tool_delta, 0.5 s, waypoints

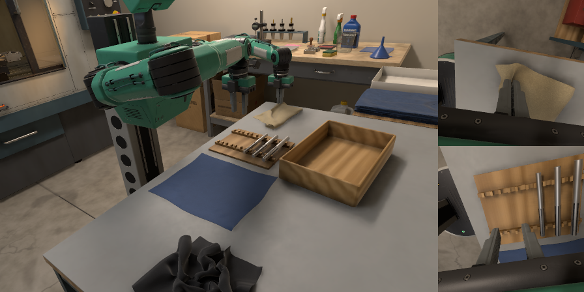R 50 376 960, 0 100 -1, 80 0 -61, 34. L 265 480 1307, 1 100 0, 82 -1 -57, 2. Base. Camera 514, -3 48 88, 100 6 0

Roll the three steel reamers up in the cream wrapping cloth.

R500500500 L481518500500500500499 B485521500
